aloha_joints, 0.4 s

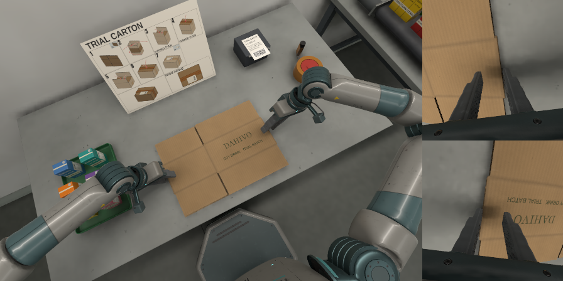R joints 96 69 -89 116 -72 80 -132, 511 -318 45, 1 34 -94, 3 94 34, 36. L joints 111 41 -110 117 -72 60 -112, 526 108 38, -1 -31 -95, 4 95 -31, 36. Torso joints 524. Base. Camera 349 -12 807, 28 -11 -95, -47 -88 -4
[1.940, 0.708, -1.925, 2.049, -1.252, 1.054, -1.956, 0.28, 1.679, 1.208, -1.559, 2.024, -1.259, 1.393, -2.302, 0.28, 0.524, 0.000, 0.000, 0.000]

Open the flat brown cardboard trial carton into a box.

[1.915, 0.696, -1.948, 2.059, -1.301, 1.023, -1.931, 0.28, 1.644, 1.213, -1.570, 2.037, -1.291, 1.354, -2.296, 0.28, 0.524, 0.000, 0.000, 0.000]
